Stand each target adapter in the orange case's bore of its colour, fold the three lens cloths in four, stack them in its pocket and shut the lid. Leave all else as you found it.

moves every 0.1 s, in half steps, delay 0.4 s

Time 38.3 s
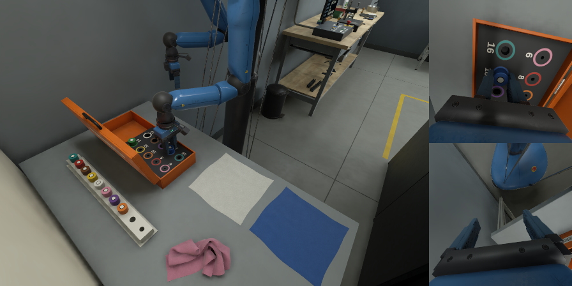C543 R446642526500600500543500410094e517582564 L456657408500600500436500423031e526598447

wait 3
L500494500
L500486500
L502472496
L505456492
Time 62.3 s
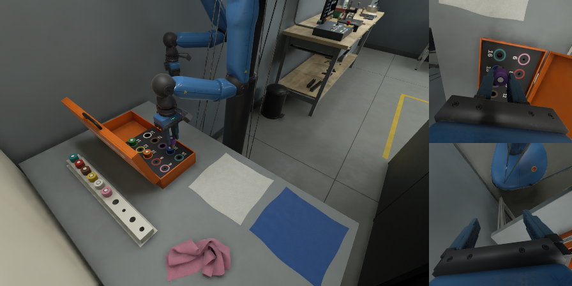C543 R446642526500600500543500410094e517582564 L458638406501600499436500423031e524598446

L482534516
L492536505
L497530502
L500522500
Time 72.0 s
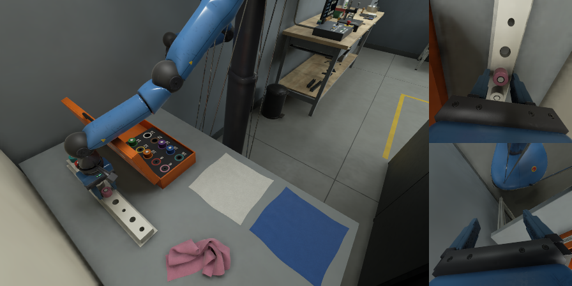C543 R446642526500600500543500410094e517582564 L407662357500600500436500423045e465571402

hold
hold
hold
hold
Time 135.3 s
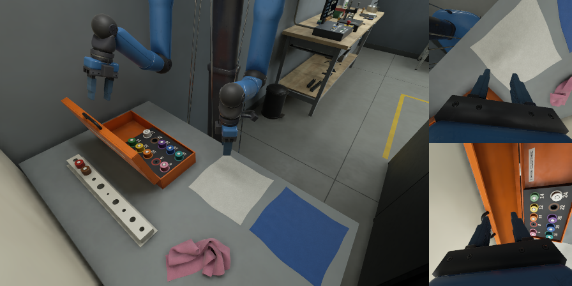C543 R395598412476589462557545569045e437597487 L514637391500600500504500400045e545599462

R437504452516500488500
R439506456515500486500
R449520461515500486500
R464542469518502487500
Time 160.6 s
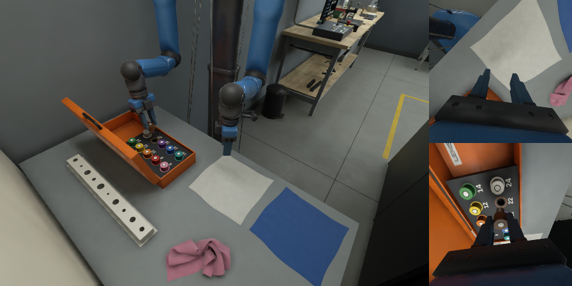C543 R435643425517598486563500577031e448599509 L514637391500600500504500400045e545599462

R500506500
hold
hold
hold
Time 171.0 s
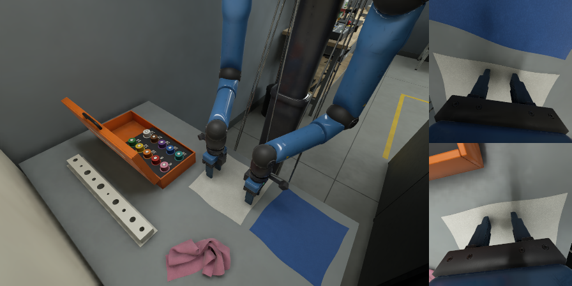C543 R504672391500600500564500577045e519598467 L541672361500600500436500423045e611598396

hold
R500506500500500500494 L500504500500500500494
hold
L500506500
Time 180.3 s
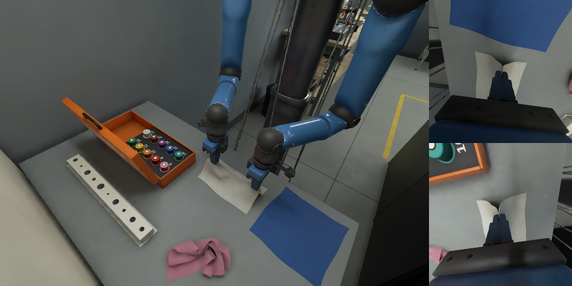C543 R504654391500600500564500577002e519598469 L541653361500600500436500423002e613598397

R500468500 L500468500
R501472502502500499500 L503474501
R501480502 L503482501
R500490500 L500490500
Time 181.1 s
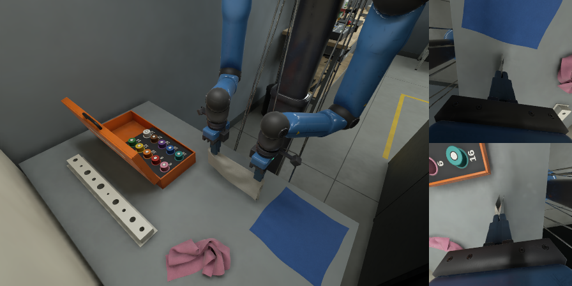C543 R504641391500600501564499577002e519598468 L541641361500600500436500423002e611598396

hold
hold
hold
hold
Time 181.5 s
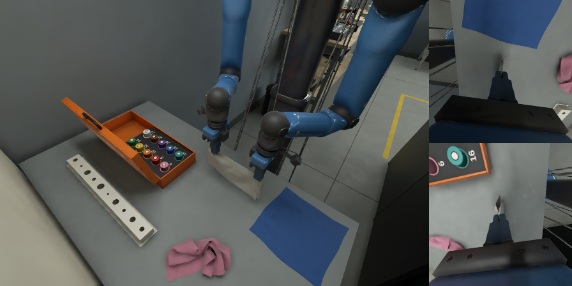C543 R504641391500600501564499577002e519598467 L541641361500600500436500423002e611598396

hold
R499504498 L499504498501500497500
R498508494502500499500 L498506494
R495512489503500498500 L496510486503498498500
R495516484504500495500 L494516483507498496500
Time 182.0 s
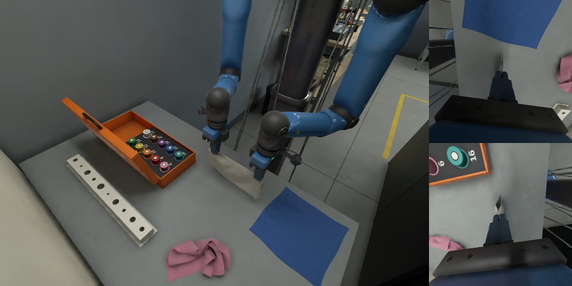C543 R504641391500600501564499577002e519598467 L541641361500600500436500423002e611598396

R490520480506500494500 L490522480507500493500
R484524479507500496500 L486524478507500493500
R483524477507500496500 L483522477506500494500
R483522477506502494500 L482522478506500494500
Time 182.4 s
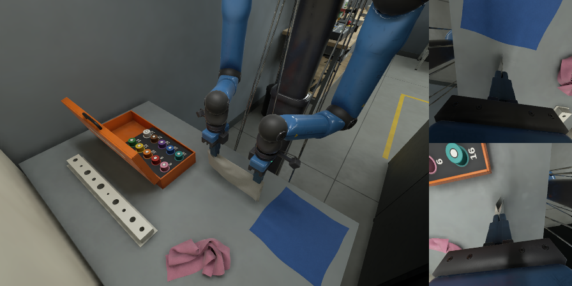C543 R503644389502600503563496577002e518599464 L540644359502600503437504423002e608598395

R482522478506500494500 L482522478506500494500
R482522478505500497500 L482522478507500496500
R482522478505500497500 L482522478507500496500
R483522480507500496500 L483522477504500495500
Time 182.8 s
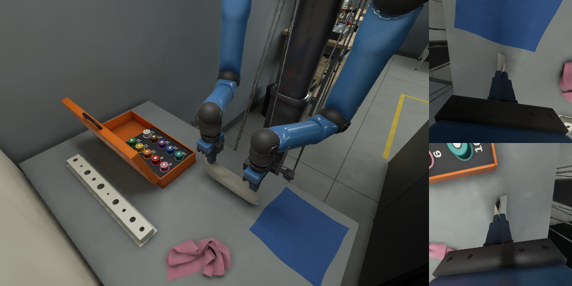C543 R500649384507599508564489576002e516599456 L537649354507599508437511423002e600599391

R483522480506500494500 L483522477504500495500
R482522478506500494500 L482524478507500496500
R482522478507500496500 L483522480507500496500
R482522478507500496500 L483522480506500494500
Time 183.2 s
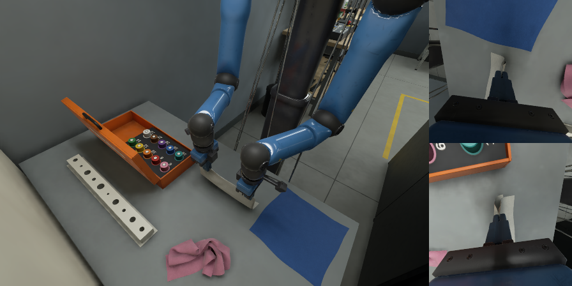C543 R496654379510599513563483576002e514598448 L533654349511599513438517424002e593598386

R482522478506500494500 L482522478506500494500
R482522478506500494500 L482522478507500496500
R483522480505500497500 L483522477505500497500
R483522480505500497500 L483522477504500495500
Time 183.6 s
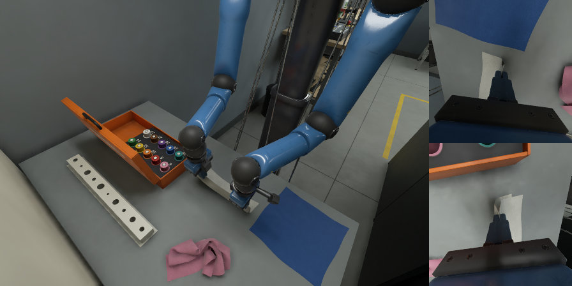C543 R492660375514597518562477575002e510596439 L529659344515597518438524425002e585597380

R482520478507500496500 L482522478506500494500
R482518478507500496500 L482520478507500496500
R483518480 L483516480
R486514481501500497500 L486514481502500499500
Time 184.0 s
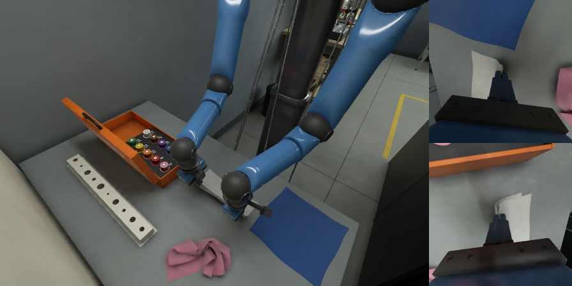C543 R488665370518596522561471574002e506593430 L525664339519596522440529426002e577594373

R490508488501500497500 L491510486501500497500
R493504493502500499500 L495504492
L496500498
R500500500
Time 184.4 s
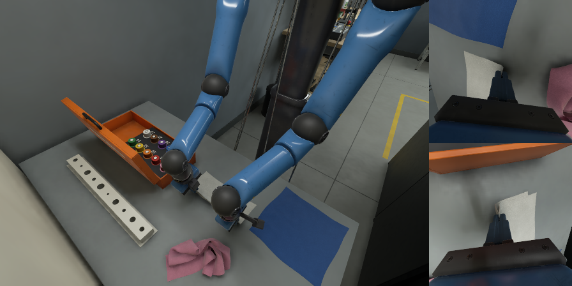C543 R484669365521594526560467573002e501589421 L521669335521594526440534427002e569590366

hold
hold
R500500500500500500526 L500498500502500499526
R500498500
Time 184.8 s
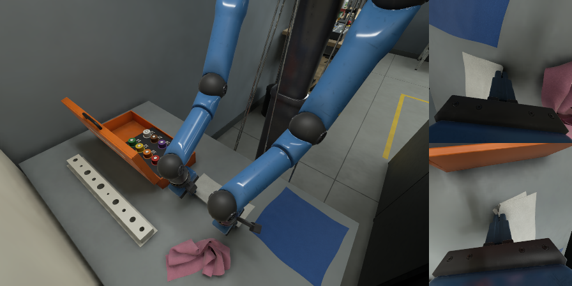C543 R483669364521594526560466572002e500587418 L520669334522594526441534427002e567588365

R499490498 L499494498
R497482495 L498490497
R495468492500502500500 L497480495
R494458490499506503528 L497470492498500501512
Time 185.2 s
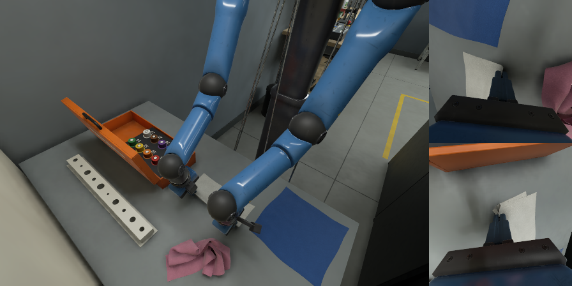C543 R483669364521594526560466572002e500587418 L520669334522594527441535427002e566588364

R502464492499514506500 L502466492497500502500
R514476496497520507513 L513468494498500504500
R519484497495524508500 L526472496496500505500
R521486499496528509500 L537478498493500504504
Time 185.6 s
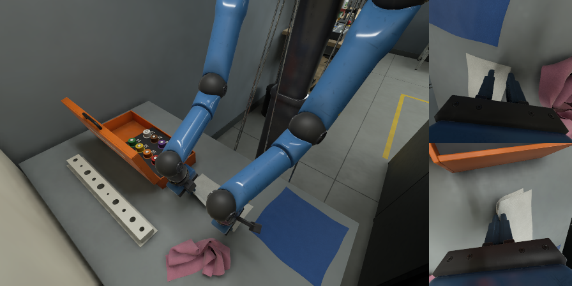C543 R482663362521594525562467571019e500587419 L519665332522594526441534427029e567588365

R521486499496528509500 L544482498492500505500
R521488499496528509504 L544482498493502507500
R519488500496528509500 L544482498493502507500
R518488498496526509500 L545484500492500505504
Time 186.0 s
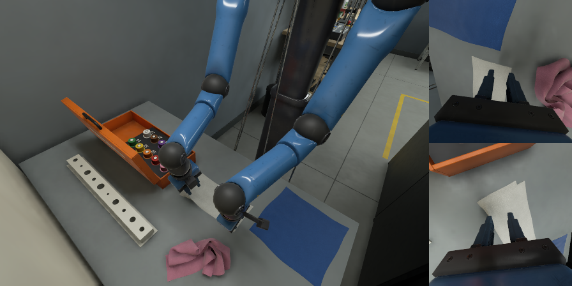C543 R486658362519596518578474557032e503590424 L525658331518596522439528426033e574592369

R519488500495526508500 L545484500492500505500
R518488498495528508504 L544484498493500507500
R521488499496528509500 L544482498493500507500
R521486499496526509500 L544482498492500505504
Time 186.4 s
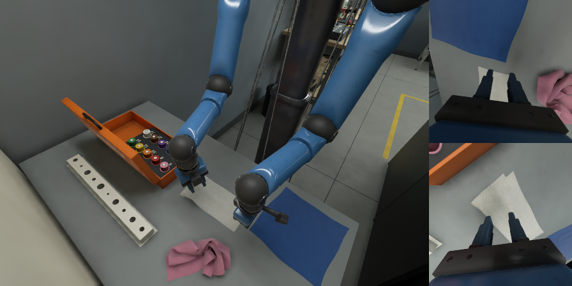C543 R490656361515598513588481543036e507593429 L534655331514598516438521425037e584596376

R519488500496526509500 L544484498492500505500
R518488498496528509504 L544484498493500507500
R519488500496528509500 L544482498493500507500
R519486500495526508500 L544482498492500505503
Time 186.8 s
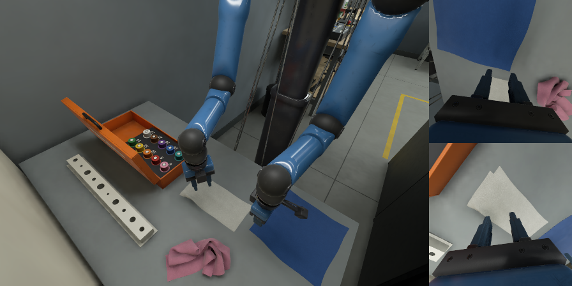C543 R494653361510599507596488524040e510595434 L544651330508599510437513424041e593598383

R514488500495524508500 L539486499492500505500
R513490499497520507500 L533488500494500506500
R509492499499514506500 L523490499495500503500
R506496501499508503500 L513494499
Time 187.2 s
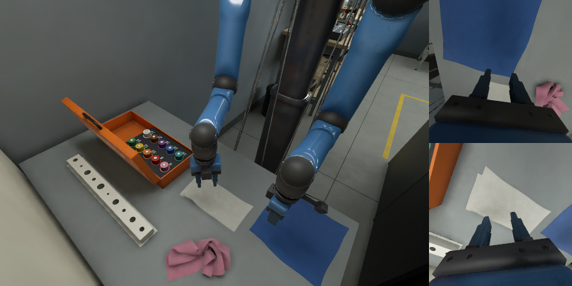C543 R498650361504600502600496503044e512596438 L554647330503600504436505423044e600599390

R503498501498504501500 L506498498
hold
hold
R502502499500504500500
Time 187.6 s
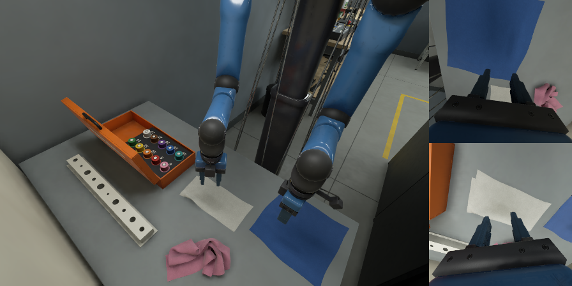C543 R500649361500600500600500491044e514596439 L559645330500600500436500423044e603599395

R502506499500508500500
R503510498500514500500
R505512497502520499500
R508516497502526499500
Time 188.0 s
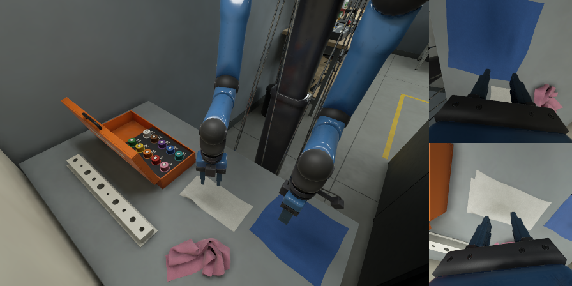C543 R501649361500600500599500490044e514597439 L559645330500600500436500423044e603599395

R508518497500528500500
R507520496500530500500
R507520496500530500500
R508518495500530500500
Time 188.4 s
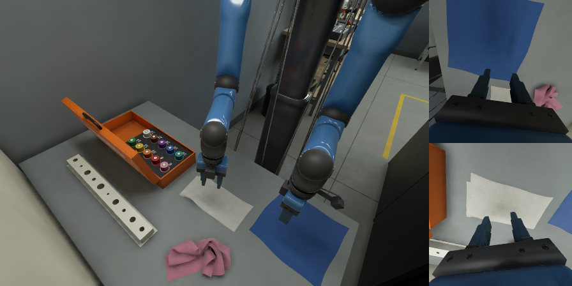C543 R502652360500600501597500475044e514596439 L559645330500600500436501423044e603599395

R508518497500530500500
R507520496500530500500
R507526496500526500500
R505534497500518500500
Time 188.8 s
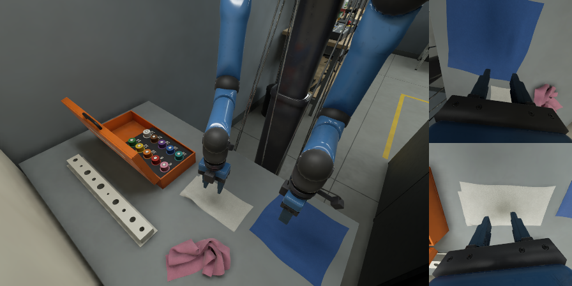C543 R503656359500600501588500453044e514596438 L559645330500600500436501423044e603599395

R503540501
R500538500497502499500
R500534500497502499500
R501524502
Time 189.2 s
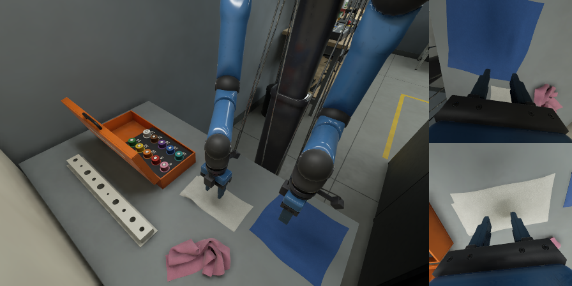C543 R505662358500600501578500437044e514596437 L559645330500600500436501423044e603599395

R500512500
R500506500
hold
hold
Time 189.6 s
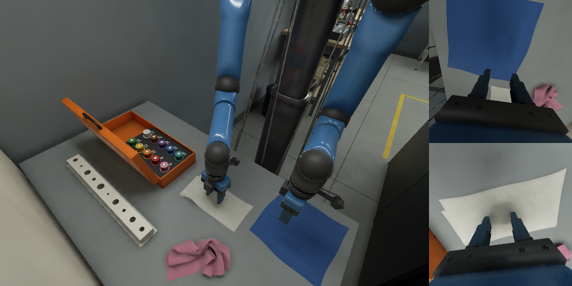C543 R505670358501600500577500436044e514596436 L559645330500600500436501423044e603599395

R500498500
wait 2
R500502500
R500504500
R500506500
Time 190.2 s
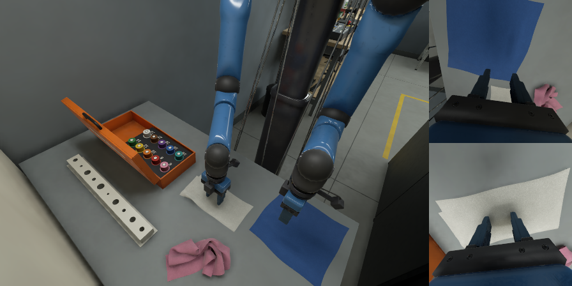C543 R505671358501600500577500436044e514596436 L559645330500600500436501423044e603599395

R500506500
R500508500
R501508502
R501508502500500500494
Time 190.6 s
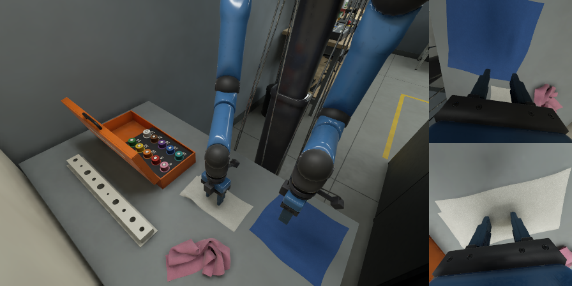C543 R505672358500600500577500436044e514596436 L559645330500600500436501423044e603599395

L500500500
hold
R501506502
R501506502502500499493
